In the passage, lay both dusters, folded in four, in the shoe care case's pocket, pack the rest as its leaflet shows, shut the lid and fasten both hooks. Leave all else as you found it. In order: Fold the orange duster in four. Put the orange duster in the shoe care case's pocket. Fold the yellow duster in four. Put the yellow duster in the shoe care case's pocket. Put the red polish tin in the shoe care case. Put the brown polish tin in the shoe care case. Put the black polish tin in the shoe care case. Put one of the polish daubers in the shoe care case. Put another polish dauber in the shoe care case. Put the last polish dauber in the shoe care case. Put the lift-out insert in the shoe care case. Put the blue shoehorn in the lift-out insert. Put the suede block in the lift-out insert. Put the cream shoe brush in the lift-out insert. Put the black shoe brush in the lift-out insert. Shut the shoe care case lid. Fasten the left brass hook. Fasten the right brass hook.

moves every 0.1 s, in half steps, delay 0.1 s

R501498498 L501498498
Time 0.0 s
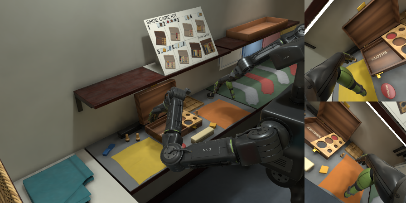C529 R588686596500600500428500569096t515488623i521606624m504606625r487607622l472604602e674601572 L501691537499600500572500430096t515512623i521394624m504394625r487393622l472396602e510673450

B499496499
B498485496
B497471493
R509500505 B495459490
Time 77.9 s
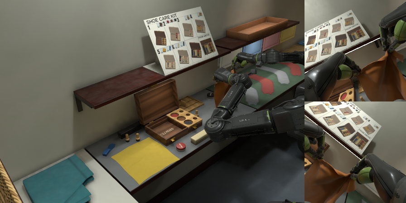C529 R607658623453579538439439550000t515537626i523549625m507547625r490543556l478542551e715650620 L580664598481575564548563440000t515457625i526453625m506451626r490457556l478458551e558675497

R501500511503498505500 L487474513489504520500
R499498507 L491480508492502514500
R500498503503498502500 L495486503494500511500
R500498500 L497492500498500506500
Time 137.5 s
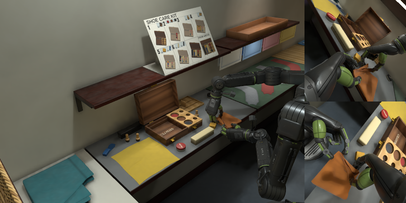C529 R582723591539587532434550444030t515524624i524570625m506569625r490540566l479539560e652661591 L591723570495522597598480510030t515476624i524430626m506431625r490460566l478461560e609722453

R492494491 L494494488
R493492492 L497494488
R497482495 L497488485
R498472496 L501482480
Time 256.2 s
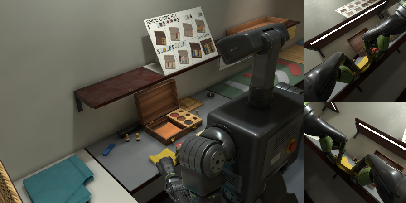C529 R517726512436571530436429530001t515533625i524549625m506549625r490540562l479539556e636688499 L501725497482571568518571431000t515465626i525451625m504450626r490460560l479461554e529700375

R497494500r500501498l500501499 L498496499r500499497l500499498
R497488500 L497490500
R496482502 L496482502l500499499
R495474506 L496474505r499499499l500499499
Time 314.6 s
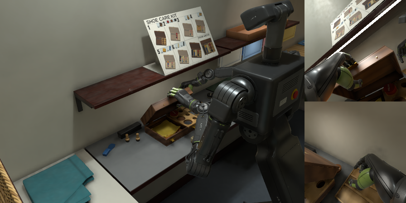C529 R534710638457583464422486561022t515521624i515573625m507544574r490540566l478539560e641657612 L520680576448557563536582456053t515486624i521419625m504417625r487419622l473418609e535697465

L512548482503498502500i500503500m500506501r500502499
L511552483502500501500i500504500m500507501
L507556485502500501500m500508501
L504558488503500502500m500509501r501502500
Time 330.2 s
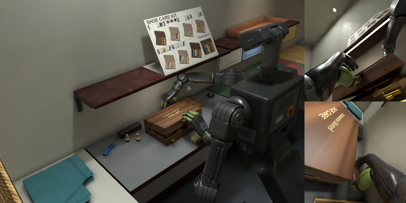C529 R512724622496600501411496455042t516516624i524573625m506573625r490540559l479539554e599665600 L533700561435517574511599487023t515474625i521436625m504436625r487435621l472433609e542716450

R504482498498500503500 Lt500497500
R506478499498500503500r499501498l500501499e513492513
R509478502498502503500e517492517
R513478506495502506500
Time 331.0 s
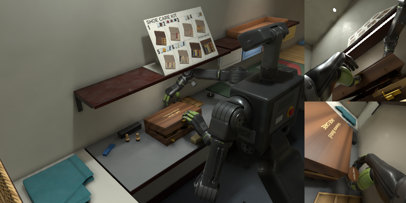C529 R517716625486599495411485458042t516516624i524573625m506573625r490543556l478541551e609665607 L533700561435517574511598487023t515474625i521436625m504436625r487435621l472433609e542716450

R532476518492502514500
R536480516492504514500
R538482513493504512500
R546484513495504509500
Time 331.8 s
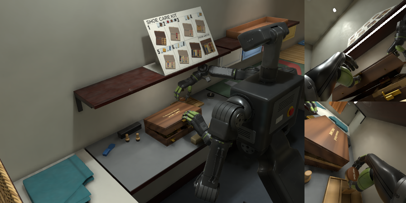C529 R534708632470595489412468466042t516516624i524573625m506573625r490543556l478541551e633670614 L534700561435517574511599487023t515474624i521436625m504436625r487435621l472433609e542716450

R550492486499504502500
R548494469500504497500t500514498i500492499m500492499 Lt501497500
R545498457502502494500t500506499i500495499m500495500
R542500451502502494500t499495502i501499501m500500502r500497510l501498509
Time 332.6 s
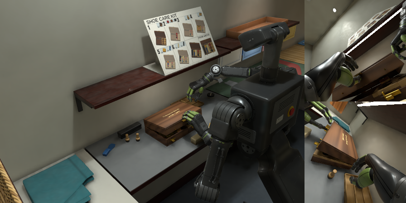C529 R549707623472596491409471469018t515529624i524563625m506561625r490540565l479539560e654669615 L534700561435517574511599487023t515474625i521436625m504436625r487435621l472433609e542716450

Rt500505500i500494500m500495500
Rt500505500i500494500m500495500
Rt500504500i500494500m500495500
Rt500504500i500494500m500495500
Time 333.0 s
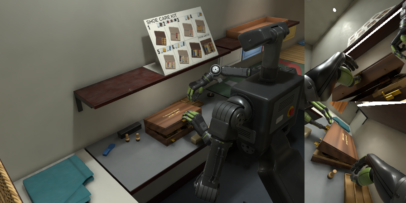C529 R549707623472596491409471469006t515535624i524556626m506555626r490540566l479539560e654669615 L533700561435517574511598487023t515474625i521436625m504436625r487435621l472433609e542716450

Rt500493500i500507500m500511500
R496498502500498500500t500480500i500520500m500520500
R492498507500496500500t500470500i501529500m500532500
R484498513500494497500i499524500m500525500 Lt501498499
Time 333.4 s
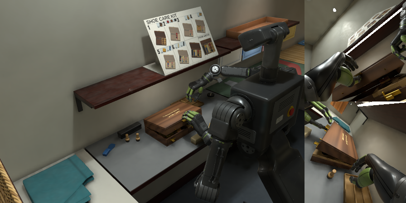C529 R548707623473596490410471468029t515524625i524567626m506568626r490540566l479539560e653669615 L533700561435517574511599487023t515474625i521436625m504436625r487435621l472433609e542716450

R478498518500492497500i499516499
R474498523500492497500
R474498523500490497500t500498500
R474498523501490498500
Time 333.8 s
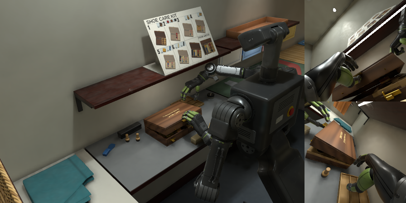C529 R544708628475596488411473463067t515506624i524588625m506588626r490540566l479539560e645669615 L533700561435517574511598487023t515474624i521436625m504436625r487435621l472433609e542716450

R475498521500490497500
R477498522500492497500
R479498519501492498500
R484496513501494498500 Lt500497500
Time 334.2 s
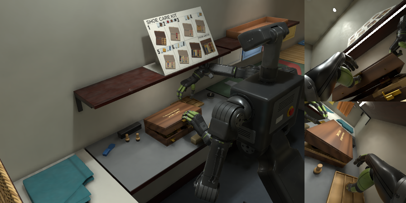C529 R538708633478596485414474457068t515505625i524588625m506588626r490540566l479539560e633668614 L533700561435517574511599487023t515474624i521436625m504436625r487435621l472433609e542716450

R492496507
hold
R500498500500500500500
L501498498
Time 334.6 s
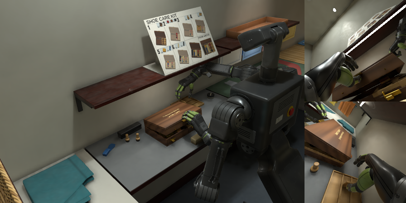C529 R537708635479597485414474455068t515505625i524588625m506588626r490540566l479539560e627666614 L533700561435517574511599487023t515474625i521436625m504436625r487435621l472433609e542716450

R500498497
hold
hold
R500500497
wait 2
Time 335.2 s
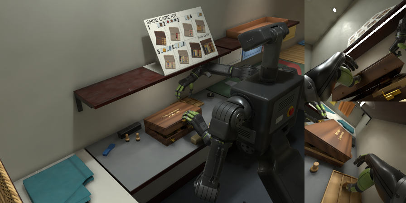C529 R537708635479597485414474455068t515505625i524588625m506588626r490540566l479539560e627666614 L533700561435517574511599487023t515473625i521436625m504436625r487435621l472433609e542716450

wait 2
R507496501 L503498500t500498499 B500500502
R512496504500502500500 L506498505500502500500 B500500505
R518498507500504500500 L508498509500504500500 B500500509
R524498509500504500500 L510498510500506500500t500498500 B500500512
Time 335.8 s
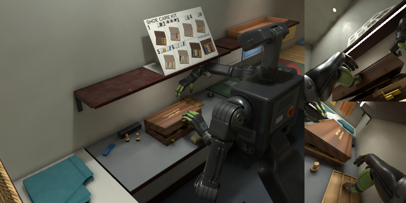C529 R537708635479597485414474455068t515505625i524588625m506588626r490540566l479539560e627666614 L534700561435517574511599487023t515473624i521436625m504436625r487435621l472433609e542716450

R528498512500506500500 L513498513500506500500 B500500514
R532498515500508500500 L516498515500506500500 B500500516
R537498517500508500500e538496510 L517498517500508500500 B500500519
R541498520500508500500 L518496519500508500500 B500500520
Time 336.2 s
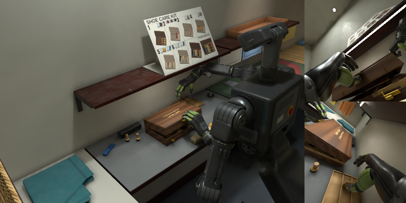C529 R537708635479597485414474456068t515505625i524588625m506588626r490540566l479539560e629667616 L534700561435517574511598487023t514473624i521436625m504436625r487435621l472433609e544717449

R541496520500508500500 L519496521500508500500 B500500521
R542498518500508500500 L519498521500510500500t501499500 B500500522
R543498519500508500500 L519498521502510501500 B500500523
R543498519500508500500 L518498519502510501500 B500500522
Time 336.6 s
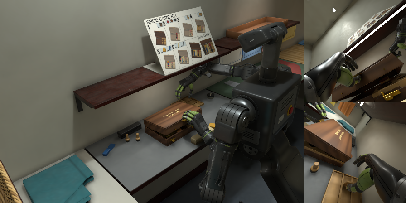C529 R537708635479597485414474455068t515505625i524588625m506588626r490540566l479539560e630667619 L534700561435518574511598486023t514474625i521436625m504436625r487435621l472433609e547718448

R539498518500508500500 L518498519500508500500 B500500521
R536498516500508500500 L516498518501508498500 B500500519
R534498515500508500500 L516498515501508498500 B500500517
R530498514500506500500 L513498513500506500500 B500500515
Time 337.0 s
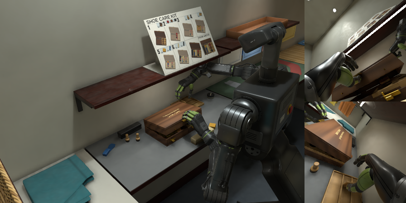C529 R537708635479597485414474455068t515505625i524588625m506588626r490540566l479539560e632667621 L534700561435517574511599487023t515474625i521436625m504436625r487435621l472433609e550718448

R525498510500504500500 L510498510500504500500 B500500513
R519496508500504500500 L509496507500504500500 B500500511
R512496504 L506496505500504500500 B500500508
R507498501
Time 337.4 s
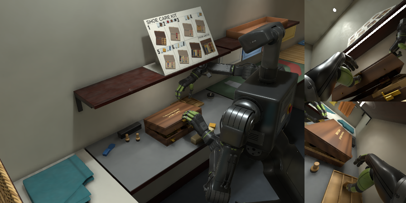C529 R537708635479597485415474455068t515505625i524588625m506588626r490540566l479539560e632667622 L534700561435517574511598487023t515474625i521436625m504436625r487435621l472433609e552719447

hold
Lt500498499
hold
hold
Lt499497500
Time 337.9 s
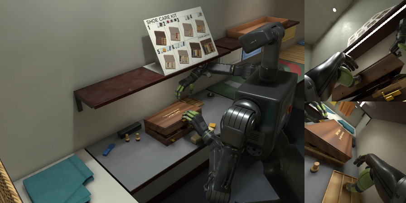C529 R537708635479597485415474455068t515505625i524588625m506588626r490540566l479539560e632667623 L533700561435517574511598487024t515474624i521436625m504436625r487435621l472433609e552719447

hold
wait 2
R492500494501498498500
R483502489502498497500
R471504482502496494500 L500498497
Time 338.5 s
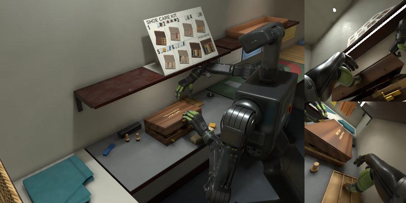C529 R536709634480597485415475454068t515505625i524588625m506588626r490540566l479539560e631667623 L534700561435517574511598487023t515474625i521436625m504436625r487435621l472433609e552719447

R460506476503492493500
R454510471505492491500
R450510470505492491500
R451510468505492491500
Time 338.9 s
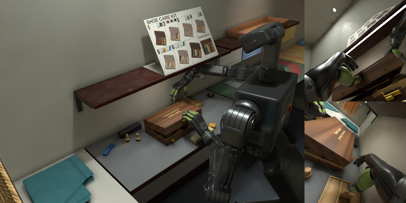C529 R527711629486598486416481449068t515505625i524588625m506588626r490540566l479539560e621667621 L533700561435517574511598487023t515474625i521436625m504436625r487435621l472433609e552719447

R455508469506492492500
R460508470505496494500
R465506470502498494500
R468506469502498494500
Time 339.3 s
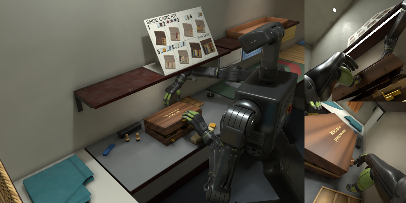C529 R517714623493599488418488445068t515505625i524588625m506588626r490540566l479539560e609667618 L533700561435517574511598487023t515474625i521436625m504436625r487435621l472433609e552719447

R468506469502498494500
R469506468502498494500 Lt500497499
R471506469503498493500e465488483
R473506470502500494500
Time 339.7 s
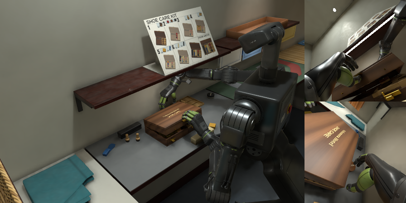C529 R510716617498599489418493443068t515505625i524588625m506588626r490540566l479539560e600666614 L533700561435517574511598487023t515474625i521436625m504436625r487435621l472433609e552719447

R474504474504500495500
R482504481
R488500486501500498500 Lt499498499
R496498492
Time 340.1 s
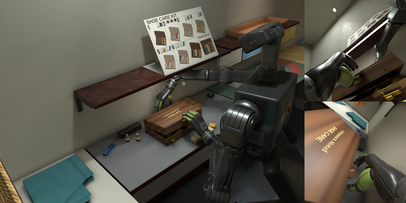C529 R506718612502600491418496443068t515505625i524588625m506588626r490540566l479539560e594665611 L533700561435517574511598487023t515474624i521436625m504436625r487435621l472433609e552719447

hold
hold
R500500497 Lt500497500
R498502496t500505500i500497500m500497500r500500499l500500499
R496506492500500497500t500502500i500498500m500498500r500501500l501500500
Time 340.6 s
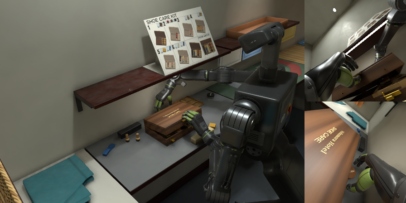C529 R505718612502600491418497443068t515505625i524588625m506588626r490540566l479539560e593665610 L533700561435517574511598487023t515474624i521436625m504436625r487435621l472433609e552719447

R496510489501500496500t500505500i500497500m500497499r500500499l500500499
R496512489501500496500t500499500i501500500m500500499r500500501l500499500
R495514491501500496500t500499500i500501500
R496512492i500501500m500501501
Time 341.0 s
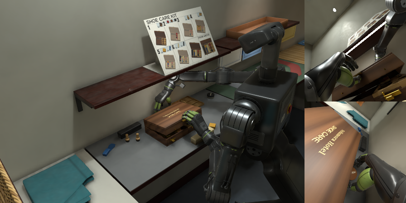C529 R504720610505599491418499443062t515509625i524586625m506585625r490540565l479539559e590665608 L533700561435517574511598487023t515474624i521436625m504436625r487435621l472433609e552719447

R498510493
R501510496l500501500
R502510497
R501510498
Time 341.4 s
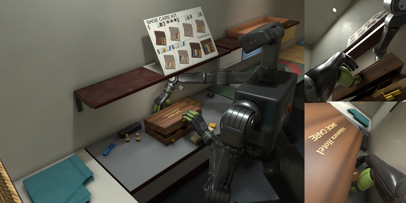C529 R503723609506599491418500443064t515507625i524586625m506587626r490540566l478539559e588666607 L533700561435517574511598487023t515474624i521436625m504436625r487435621l472433609e552719447

R500508497
R500504497
R502502497
Lt501498500
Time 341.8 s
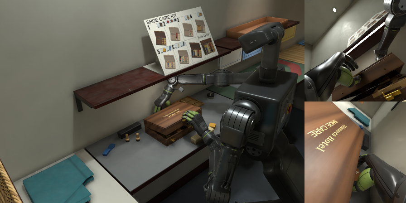C529 R503726609506599491418500443064t515507625i524586625m506586626r490540566l478539559e588667606 L533700561435517574511598487023t515474624i521436625m504436625r487435621l472433609e552719447

R501498498
hold
hold
hold
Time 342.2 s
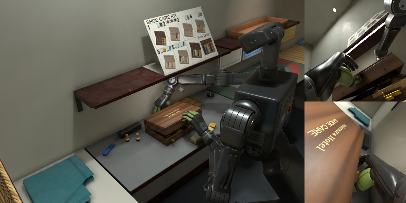C529 R503726609506599491418500443064t515507625i524586625m506586626r490540566l478539559e588667606 L533700561435517574511598487023t515474625i521436625m504436625r487435621l472433609e552719447

hold
Rt500504500i500495500m500495500
R501496498
Rt500504500i500495500m500495500 Lt500498499
Rt500504500i500495500m500494500
Rt500504500i500495500m500494500
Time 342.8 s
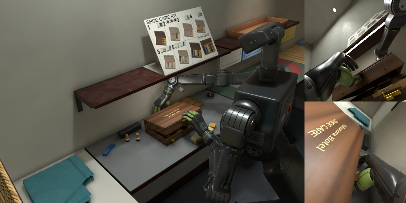C529 R503726609506599491418500443056t515511625i524582625m506582626r490540566l478539559e588667606 L533700561435517574511598487023t515474625i521436625m504436625r487435621l472433609e552719447

Rt500504500i500495500m500494500
Rt500504500i500495500m500494500
Rt500499500i500495500m500494500 Lt499498500
Rt500501500i500499500m500498499
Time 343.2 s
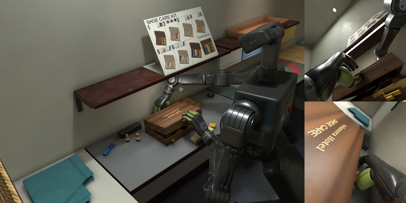C529 R503726609506599491418500443046t515514625i524576625m506575626r490540566l478539559e588667606 L533700561435517574511598487023t515474624i521436625m504436625r487435621l472433609e552719447

Rt500510498i499498499m500497498r500500498l501500499
Rt501519497i499495499m500494498r500500497l501500497
Rt501523496i499491498m500491497r500500497
Rt501520497m500490497r500500497l501500497
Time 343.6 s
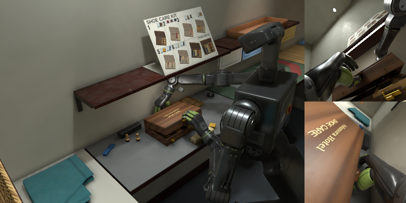C529 R503726609506599491418500443044t515516624i523575625m506574625r490540565l479539558e588667606 L533700561435517574511598487023t515474624i521436625m504436625r487435621l472433609e552719447

Rt501520496i499489498m500488496r500500497
Rr500500497l500500498 Lt500497500
Rm500488497r500500497l500500498
hold
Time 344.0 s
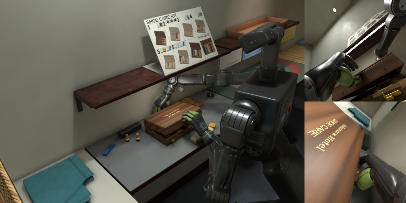C529 R503726609506599491418500443042t515516624i524574625m506574625r490540561l479539555e588667606 L533700561435517574511598487023t515474625i521436625m504436625r487435621l472433609e552719447

Rm500489497r500501497l500501498
hold
hold
Rr500501498l500501499 Lt500498499
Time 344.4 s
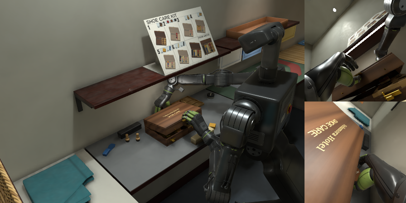C529 R503726609506599491418500443042t515516624i524574625m506573625r490541558l479540552e588667606 L533700561435517574511598487023t515473625i521436625m504436625r487435621l472433609e552719447

hold
hold
Rt502521496r499502499l500501499
hold
Lt501499500
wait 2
R501494498 Lt500498500
R501490498
R502488501
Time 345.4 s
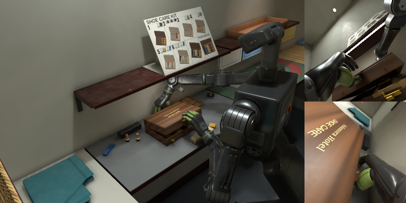C529 R503726609506599491418500443042t515516624i524574625m506573625r490543556l478542551e588667606 L533700561435517574511598487023t515474625i521436625m504436625r487435621l472433609e552719447

R500486503
R502484504
R503484502
hold
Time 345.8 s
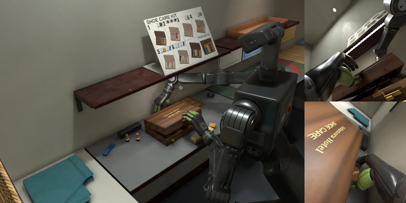C529 R503723610506599491418500443042t515516624i524574625m506573625r490543556l478542551e588666606 L533700561435517574511598487023t515474625i521436625m504436625r487435621l472433609e552719447

hold
hold
R505496504
R509494507499500502500
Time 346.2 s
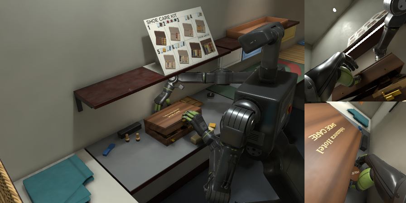C529 R503722610506599491418500443042t515516624i524574625m506573625r490543556l478542551e588666607 L533700561435517574511598487023t515474625i521436625m504436625r487435621l472433609e552719447

R519492515499502504500
R525492520499504507500
R528490525498504509500
R529490528497504507500
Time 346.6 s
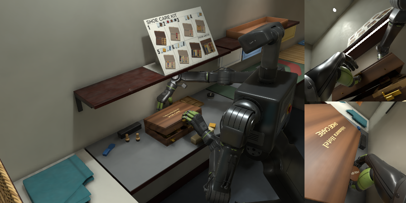C529 R507721614502600491417496444042t515516624i524574625m506573625r490543556l478542551e594667610 L533700561435517574511598487023t515474625i521436625m504436625r487435621l472433609e552719447

R529490528497504507500e537500522
R528490525497504507500
R530486524497504507500
R529484521497506507500
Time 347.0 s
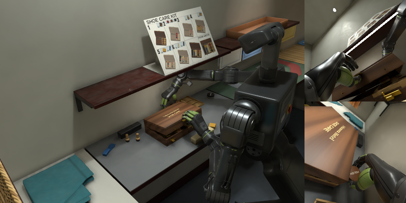C529 R513719620496599488416490447042t515516624i524574625m506573625r490543556l478542551e602667615 L533700561435517574511598487023t515474625i521436625m504436625r487435621l472433609e552719447

R518488512498504506500
hold
hold
hold
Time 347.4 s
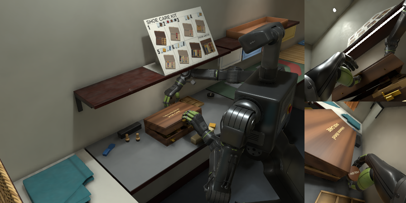C529 R516718623492599487415486449042t515516624i524574625m506573625r490543556l478542551e608668617 L533700561435517574511598487023t515474625i521436625m504436625r487435621l472433609e552719447

Lt500499499
hold
R500496497
hold
Lt500498500
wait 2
R512490507499502504500
R525482517498506509500
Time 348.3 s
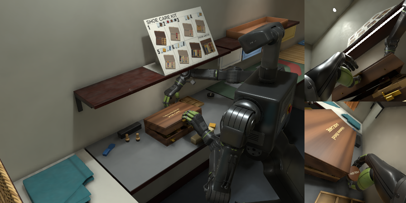C529 R516718623492599487415486449042t515516624i524574625m506573625r490543556l478542551e608668617 L533700561435517574511598487023t515474624i521436625m504436625r487435621l472433609e552719447

R534478522497508510500
R532478521495508509500 Lt500498500
R532482518495508509500
R534484515497508507500
